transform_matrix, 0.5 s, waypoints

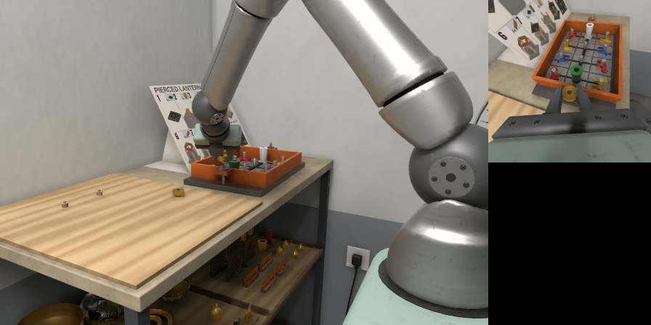R 580 -310 99, 28 -71 -65, -93 -37 0, 27. Base. Camera 52 559 328, 46 -86 -24, -88 -47 1
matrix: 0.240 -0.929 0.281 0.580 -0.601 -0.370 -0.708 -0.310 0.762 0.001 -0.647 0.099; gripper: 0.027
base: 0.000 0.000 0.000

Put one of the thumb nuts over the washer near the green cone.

matrix: 0.235 -0.929 0.287 0.585 -0.597 -0.371 -0.711 -0.322 0.767 -0.004 -0.642 0.088; gripper: 0.017
